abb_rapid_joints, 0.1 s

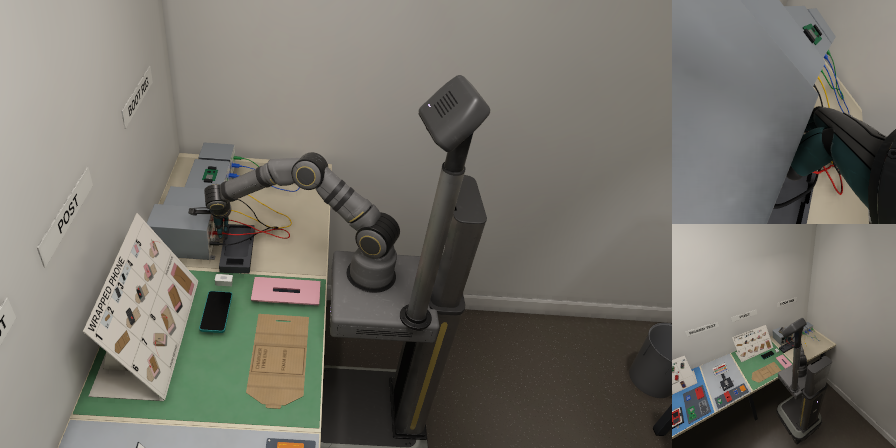R joints 27 51 18 75 -49 61 104, 544 -198 53, -1 17 -99, -6 -98 -17, 29, tips 13 19 104, 20 60 105, 6 60 105. Torso joints 589. Base. Camera 242 1213 1314, -4 -76 -65, -100 -2 8
MoveAbsJ [26.6,50.5,18.3,75.4,-48.7,60.8,104.5], vmax, fine, tool0;
g_MoveTo 28.6;
Set_thumb [12.7,18.7,104.3];
Set_index [20.0,59.8,105.2];
Set_middle [5.6,60.1,105.0];
Set_torso [588.7];
Set_base [0.0,0.0,0.0];

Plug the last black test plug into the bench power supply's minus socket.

MoveAbsJ [26.9,49.3,18.4,76.7,-48.6,60.4,104.7], vmax, fine, tool0;
g_MoveTo 28.8;
Set_thumb [12.9,18.8,104.2];
Set_index [20.0,59.9,104.8];
Set_middle [5.6,60.7,105.3];
Set_base [0.2,0.0,0.0];
